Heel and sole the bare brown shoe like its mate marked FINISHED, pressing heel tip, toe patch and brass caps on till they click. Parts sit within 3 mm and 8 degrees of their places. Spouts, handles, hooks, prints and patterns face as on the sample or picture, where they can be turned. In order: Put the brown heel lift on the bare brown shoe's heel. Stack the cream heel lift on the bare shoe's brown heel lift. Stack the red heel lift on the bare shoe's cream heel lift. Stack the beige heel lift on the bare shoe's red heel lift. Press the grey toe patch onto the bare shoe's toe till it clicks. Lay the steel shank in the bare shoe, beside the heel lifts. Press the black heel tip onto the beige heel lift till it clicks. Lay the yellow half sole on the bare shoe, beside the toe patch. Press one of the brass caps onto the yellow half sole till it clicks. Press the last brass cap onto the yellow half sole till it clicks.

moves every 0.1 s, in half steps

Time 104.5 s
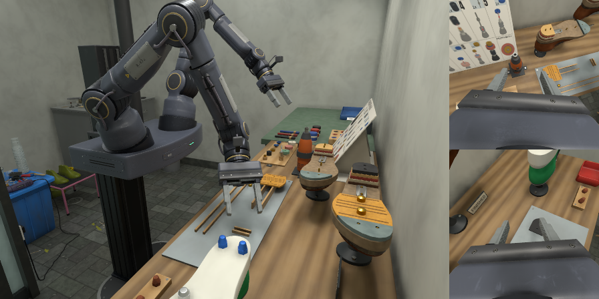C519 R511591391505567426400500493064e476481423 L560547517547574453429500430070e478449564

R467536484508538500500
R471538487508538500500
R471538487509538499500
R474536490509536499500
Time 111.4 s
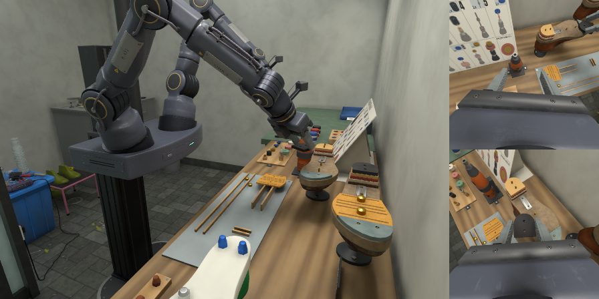C519 R560562439554574540559500419046e464471416 L560547517547574453429500430070e478449564

R529494536501462498500
R529494536500462500500
R529496536500462500500
R527496534500462500500
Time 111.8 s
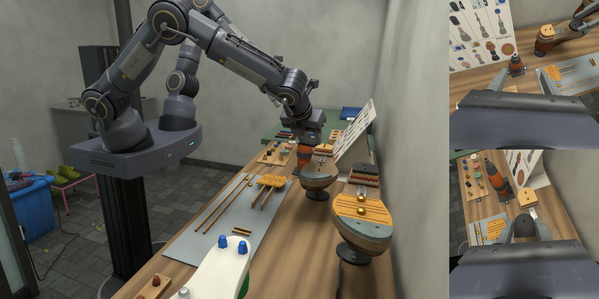C519 R566562446541574553579500439046e472479417 L560547517547574453429500430070e478449564

R525496533501464498500
R522496530501470498500
R516498522500478500500
R509498511500486500500
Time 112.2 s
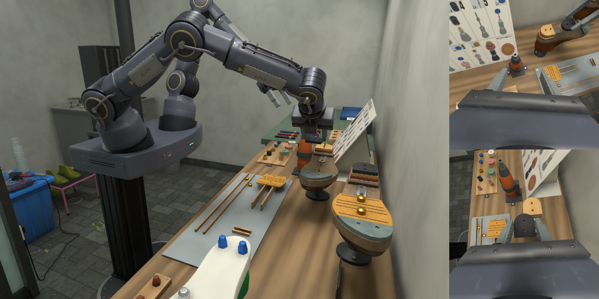C519 R571561452529574560590500456046e480488420 L560547517547574453429500430070e478449564

R501498504
hold
hold
R498498499500500500500
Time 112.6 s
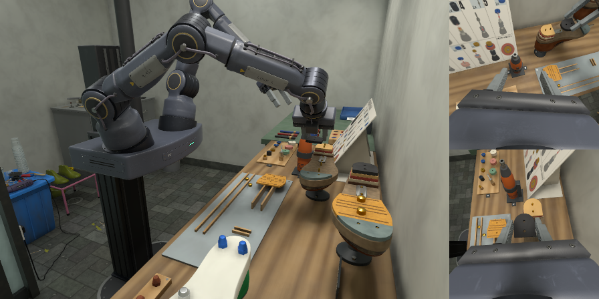C519 R571561452529574561590500457046e481489421 L560547517547574453429500430070e478449564

hold
hold
R516502515
R534504532
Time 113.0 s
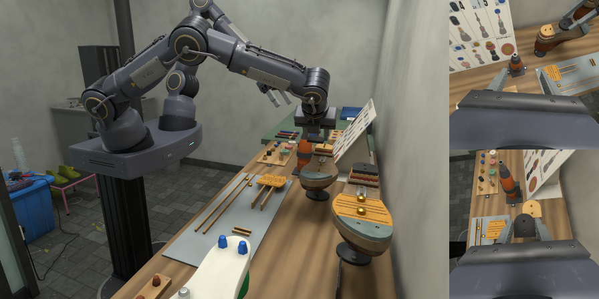C519 R573562454528574561591500458046e482490422 L559547517547574453429500430070e478449564

R548508546
R550510547
R535512536
R517514518
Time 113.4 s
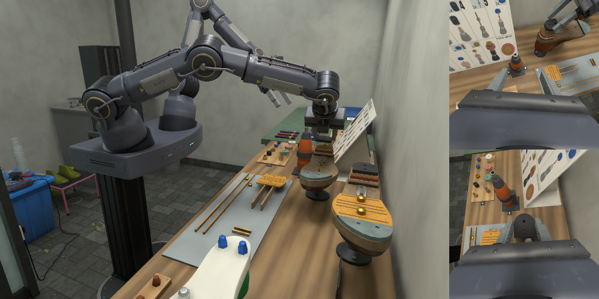C519 R582564462528574561591500458046e489500430 L560547517547574453429500430070e478449564

R505516504 L496498499
R500518500
R498520499
R497520501
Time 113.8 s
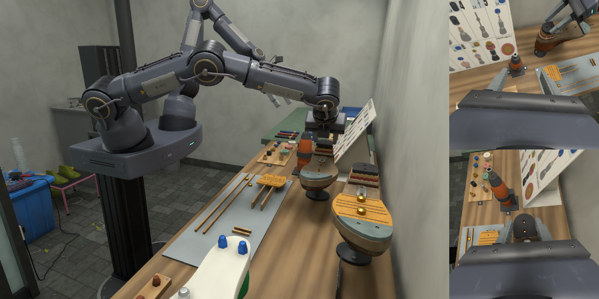C519 R583568463529574561591500458047e490503430 L560547517547574453429500430070e478449564

R499522502
R498528506
R500532508
R501536509
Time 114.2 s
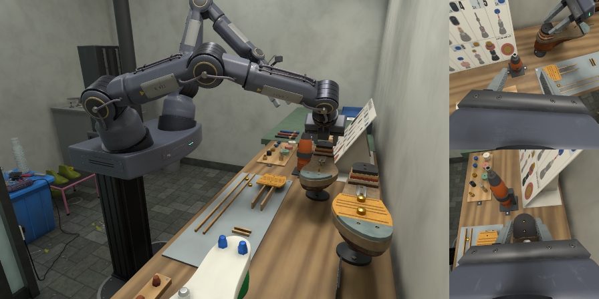C519 R583569463529573561590500457048e491505430 L559547517547574453429500430070e478449564

R501532509
hold
hold
R498518506
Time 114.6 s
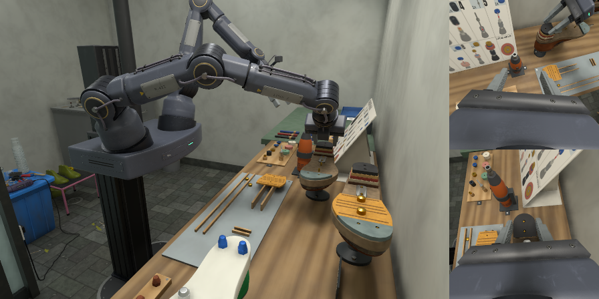C519 R583569463529574561590499457048e491506431 L559547517547574453429500430070e478449563

R497506501
R497500501
R496494501
hold
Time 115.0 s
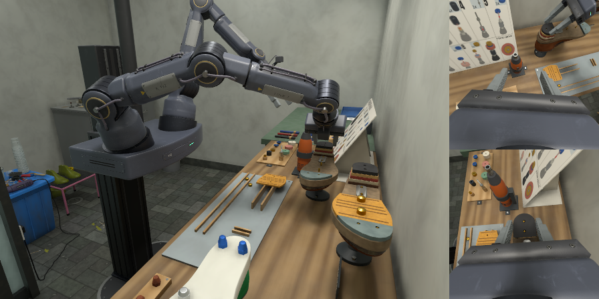C519 R583569463529574561590500457048e491504430 L560547517547574453429500429070e478449564

R497492501
hold
hold
R497492501500498500522 L491504481500506500537
L487512462500514500500
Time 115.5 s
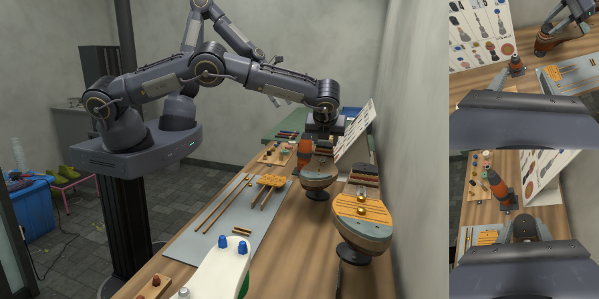C519 R583569463528575560591500458048e491504431 L559547516546574452428500431070e478449564

L481522448500524500500
L477526440500534500500
R496494499 L476530436500538500500
R495498496500500500500 L476532436500540500500
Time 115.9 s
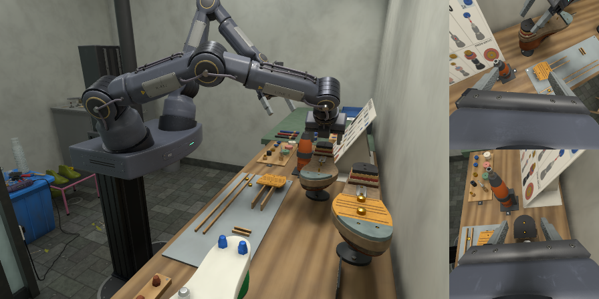C519 R583568463528574561591500458070e491504431 L555553503534575443414500448107e487451560

R490482491500504500500 L477536438500538500500
R484460485500510500500 L474538442498540499500
R470440468500516500500 L475540446498538499500
R456432453500522500500 L476544449500538500500
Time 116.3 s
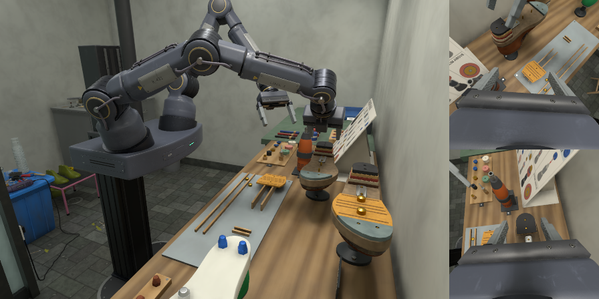C519 R580561460532574559588500452070e486494428 L551561491517574435403500475107e499456554

R444438438500526500500 L478548449500538500500
R434448429500528500500 L479552454501540498500
R430464424500528500500 L480554458501540498500
R426476420502528501500 L479556460500540500500
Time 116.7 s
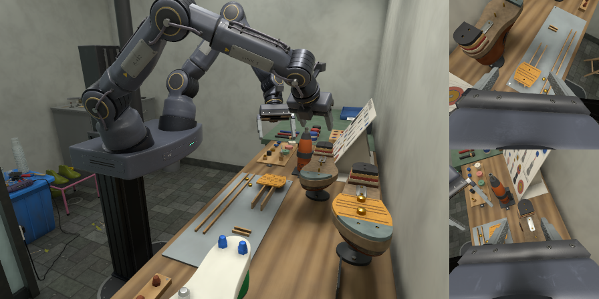C519 R568550445544574551576500435070e470475420 L547572481498575433400500503107e511464547

R426484420500528500500 L480558462500538500500
R426488420500526500500 L482558469500538500500
R423490419499528502500 L483562474500540500500
R424494420499528502500 L486562477500538500500
